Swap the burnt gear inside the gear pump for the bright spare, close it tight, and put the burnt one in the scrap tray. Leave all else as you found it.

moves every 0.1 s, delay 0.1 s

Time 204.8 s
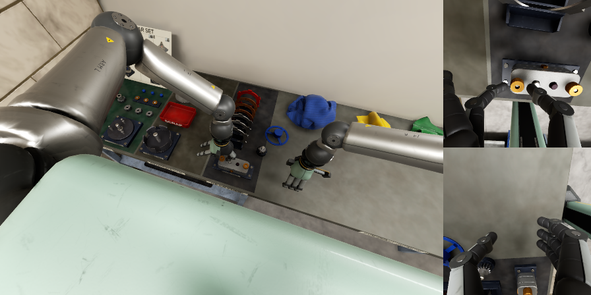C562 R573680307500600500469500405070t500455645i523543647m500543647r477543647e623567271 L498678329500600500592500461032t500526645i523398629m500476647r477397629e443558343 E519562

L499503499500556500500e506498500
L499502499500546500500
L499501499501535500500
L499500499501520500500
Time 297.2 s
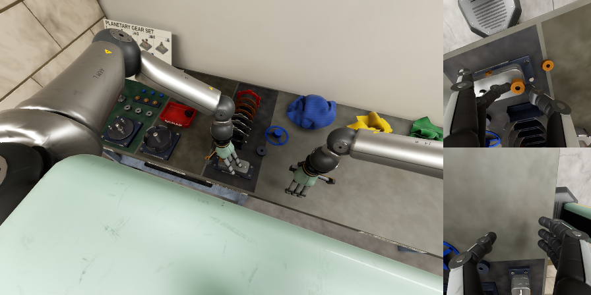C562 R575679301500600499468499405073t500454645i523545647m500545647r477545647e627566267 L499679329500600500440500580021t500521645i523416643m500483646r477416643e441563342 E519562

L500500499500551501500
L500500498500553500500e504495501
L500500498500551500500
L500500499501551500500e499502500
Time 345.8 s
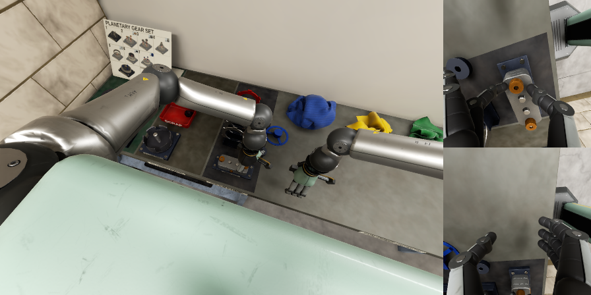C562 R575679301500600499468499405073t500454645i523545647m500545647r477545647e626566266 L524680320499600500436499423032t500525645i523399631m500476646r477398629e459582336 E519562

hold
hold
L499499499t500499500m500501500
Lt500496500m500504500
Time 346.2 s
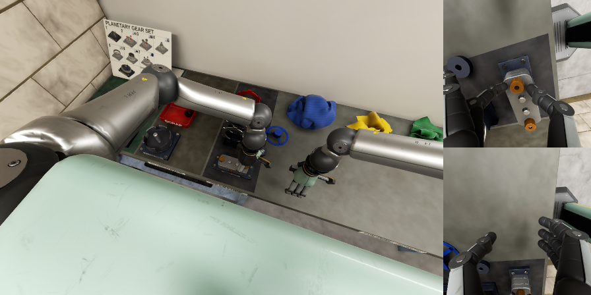C562 R575679301500600499468499405073t500454645i523545647m500545647r477545647e626566266 L524680320500600500437500422032t500525645i523399631m500476646r477398629e458582336 E519562

hold
Lt500496500m500504500
Lt500496500m500504500
Lt500496500m500499500
Lt500499500i500499499m500503499
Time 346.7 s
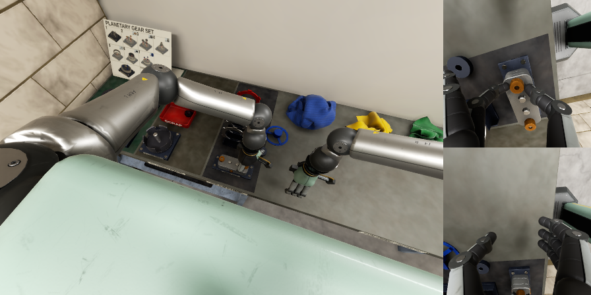C562 R575679301500600499468499405073t500454645i523545647m500545647r477545647e626567266 L524680320500600500437500422024t500521645i523399631m500479646r477398629e458582336 E519562

Lt500496498i500501501m500508497r500503502
L499500499500502500500t500495498i500506505m500511497r500507506
L499500499500512500500t500494498i500508506e504494502
L499499499500524500500i500508506m500510497r500506505
L499499499501537500500i500506505r500506505
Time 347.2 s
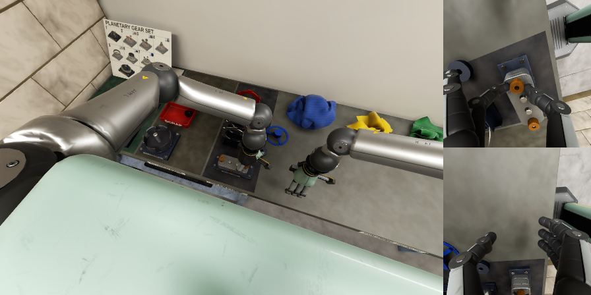C562 R575679301500600499468499405073t500454645i523545647m500545647r477545647e626566266 L525679320500600500428500431021t500520644i523405636m500481646r477403634e459581336 E519562

L499499498501547500500i500507504m500510497r500506505
L499499498500551500500t500494498e507486503
L498499499500551500500i500502501m500511496r500503502
L498499499500553500500r500502501
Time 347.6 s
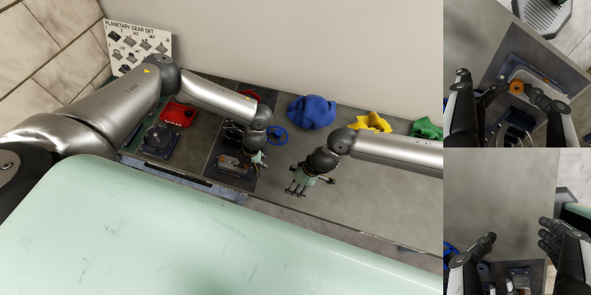C562 R575679301500600499468499405073t500454645i523545647m500545647r477545647e626566266 L525679320500600500400500492021t500520644i523416643m500481646r477410639e461576337 E519562

L498499498501552500500r500503502e509485502
L498499498501552500500
L498499498500552501500i500495497r500503502
L498499499500551501500r500501501e510483501
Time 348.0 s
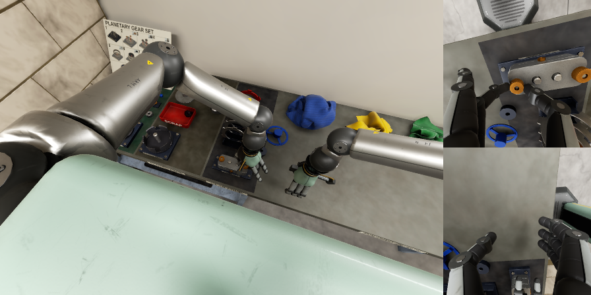C562 R575679301500600499468499405073t500454645i523545647m500545647r477545647e626566266 L525680320500600500430500571021t500520644i523416643m500481646r477413641e465569339 E519562

L498499499500552500500
L498499499500552500500
L498500499500552500500m500510497r500498499e512484499
L498499499501551500500
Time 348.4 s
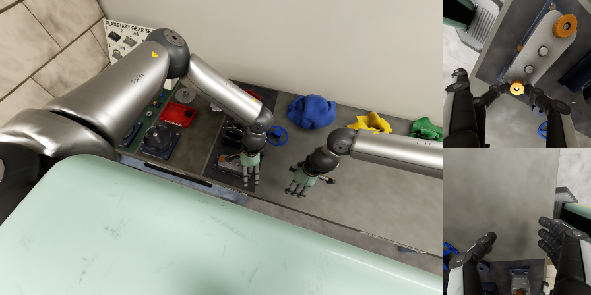C562 R575679301500600499468499405073t500454645i523545647m500545647r477545647e626566266 L525680320500600500490500600021t500520644i523411640m500481646r477413641e468563339 E519562

L498499499501551500500e505494499
L498500499500551500500e499503500
L498500499500551500500e499502500
L498499499500553500500e499502500
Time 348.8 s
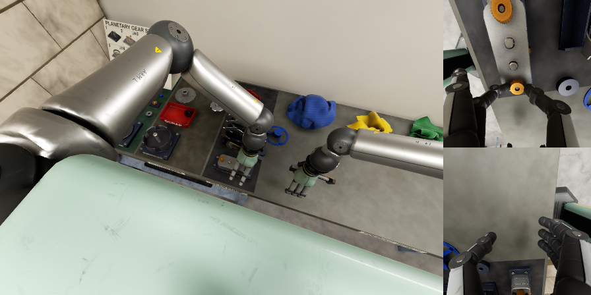C562 R575679301500600499468499405073t500454645i523545647m500545647r477545647e626566266 L524680320500600500561500579021t500520644i523411640m500482646r477412641e471559339 E519562

L498499499501553500500
L498500499501552500500e500500500
L499499499500552500500e500500500
L498499499500552500500e500501500
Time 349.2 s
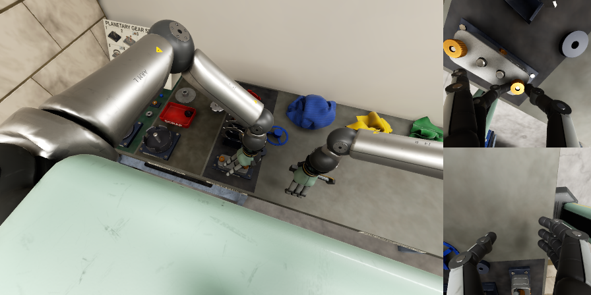C562 R575679301500600499468499405073t500454645i523545647m500545647r477545647e626566266 L524680320500600500599500513021t500521644i523411640m500482646r477412641e471559338 E519562

L498500499500552500500e499502500
L498500499500552500500e500500500
L498499499500552500500e499502500
L498499499501552500500e500500500
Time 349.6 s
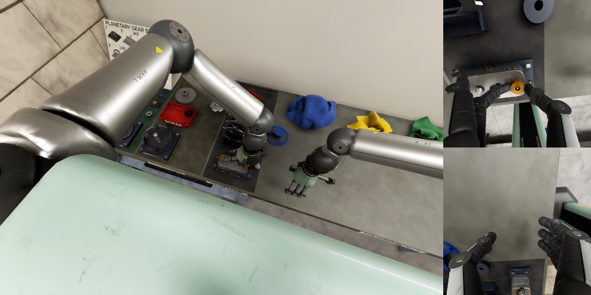C562 R575679301500600499468499405073t500454645i523545647m500545647r477545647e626566266 L525680320500600500574500432021t500521644i523411640m500482646r477413642e471559338 E519562

L498500499500550500500e500500500
L498499499500542500500
L498499499500532500500
L498499499500518500500
